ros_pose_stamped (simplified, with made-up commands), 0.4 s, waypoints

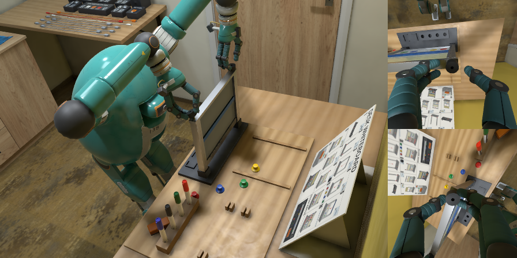R 390 -123 310, 45 0 -89, -84 -35 -42, 18, tips 0 -19 145, 12 16 147, -12 16 146. L 397 162 318, 0 -1 -100, 13 99 -1, 45, tips 0 32 145, 12 -31 147, -12 -31 146. Base. Camera 901 -824 980, -45 61 -65, 86 48 -14
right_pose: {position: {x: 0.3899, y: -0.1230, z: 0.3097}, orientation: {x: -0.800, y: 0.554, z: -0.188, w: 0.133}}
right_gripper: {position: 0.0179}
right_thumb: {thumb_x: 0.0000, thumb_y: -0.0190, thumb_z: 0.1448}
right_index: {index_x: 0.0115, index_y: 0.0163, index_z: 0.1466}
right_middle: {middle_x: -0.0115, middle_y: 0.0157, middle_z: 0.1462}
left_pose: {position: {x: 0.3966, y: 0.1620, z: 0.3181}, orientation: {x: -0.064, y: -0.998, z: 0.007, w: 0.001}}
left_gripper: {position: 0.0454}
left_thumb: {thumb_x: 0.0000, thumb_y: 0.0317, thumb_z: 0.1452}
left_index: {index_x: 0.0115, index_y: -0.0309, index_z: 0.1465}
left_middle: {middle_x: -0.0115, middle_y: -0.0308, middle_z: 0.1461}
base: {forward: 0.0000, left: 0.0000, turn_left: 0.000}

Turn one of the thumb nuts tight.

right_pose: {position: {x: 0.3952, y: -0.1224, z: 0.3085}, orientation: {x: -0.804, y: 0.558, z: -0.164, w: 0.121}}
right_gripper: {position: 0.0030}
right_thumb: {thumb_x: 0.0000, thumb_y: -0.0037, thumb_z: 0.1384}
right_index: {index_x: 0.0115, index_y: 0.0035, index_z: 0.1417}
right_middle: {middle_x: -0.0115, middle_y: 0.0050, middle_z: 0.1422}
left_thumb: {thumb_x: 0.0000, thumb_y: 0.0318, thumb_z: 0.1452}
left_index: {index_x: 0.0115, index_y: -0.0310, index_z: 0.1465}
left_middle: {middle_x: -0.0115, middle_y: -0.0309, middle_z: 0.1461}
base: {forward: -0.0001, left: -0.0002, turn_left: 0.000}
